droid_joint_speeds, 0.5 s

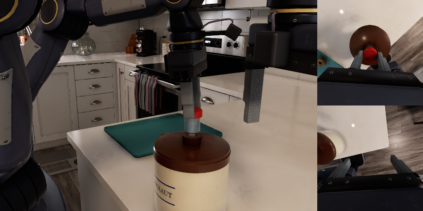R joints 48 9 37 67 -26 100 -13, 388 -447 275, -1 0 -100, -8 -100 0, 110. L joints -51 53 8 46 -18 92 8, 418 -200 228, 8 -7 -99, -75 -66 -1, 38. Torso joints 507. Base. Camera 104 -675 400, 43 86 -28, 89 -45 0

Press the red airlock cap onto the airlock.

[0.00, 0.00, 0.00, 0.00, 0.00, 0.00, 0.00, 0.00, -0.01, 0.01, 0.00, -0.05, 0.00, 0.04, -0.01, 1.00, -0.001, 0.000, 0.000, 0.000]
